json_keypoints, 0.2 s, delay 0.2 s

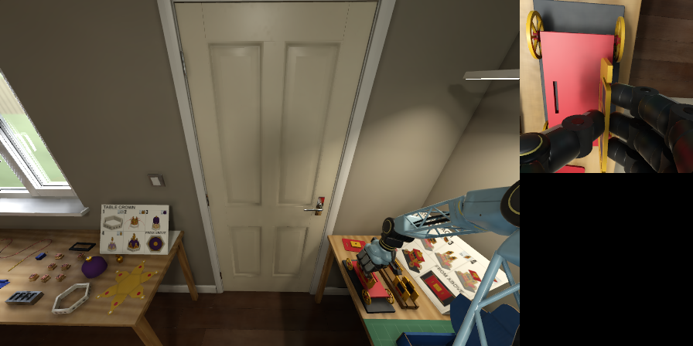R 659 -145 146, 3 11 -99, -29 95 9, 0, tips 0 -12 175, 30 9 178, 0 9 178, -30 9 178. Base. Camera 28 226 940, 85 23 -47, 25 -97 0
{"arm": {"points": [655.5, -158.1, 265.2, 662.3, -154.6, 145.0, 656.6, -135.6, 146.9], "thumb": [0.0, -11.7, 175.1], "index": [30.3, 9.3, 177.5], "middle": [0.0, 9.4, 177.6], "ring": [-30.3, 9.4, 177.5]}, "base": [0.0, 0.0, 0.000]}

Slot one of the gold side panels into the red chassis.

{"arm": {"points": [666.6, -156.0, 258.2, 666.3, -153.7, 137.8, 660.7, -134.6, 139.8], "thumb": [0.0, 11.8, 162.4], "index": [30.3, -3.5, 171.7], "middle": [0.0, -3.4, 171.7], "ring": [-30.3, -3.3, 171.8]}, "base": [0.1, 0.0, 0.000]}
